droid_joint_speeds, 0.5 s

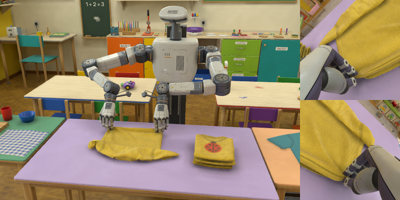R joints 53 70 -68 114 42 -56 55, 537 -321 25, 4 0 -100, 100 0 4, 0, tips 15 37 125, 21 51 126, 3 49 125, -12 47 121, -27 49 110. L joints 75 11 -94 98 35 -85 91, 537 -61 27, 4 0 -100, -100 0 -4, 0, tips 16 -36 125, 22 -50 126, 3 -50 125, -12 -47 122, -28 -49 109. Torso joints 578. Camera 1933 89 752, -92 -13 -37, -13 99 -1

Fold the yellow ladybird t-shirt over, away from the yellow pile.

[-0.11, 0.20, 0.00, 0.27, -0.11, 0.02, 0.17, 1.00, 0.000, 0.000, 0.000, 0.000, 0.000, 0.000, 0.000, 0.000, 0.000, 0.000, 0.000, 0.000, 0.000, 0.000, 0.000, -0.02, 0.01, -0.05, 0.25, -0.03, -0.18, 0.18, 1.00, 0.000, 0.000, 0.000, 0.000, 0.000, 0.000, 0.000, 0.000, 0.000, 0.000, 0.000, 0.000, 0.000, 0.000, 0.000, -0.001]
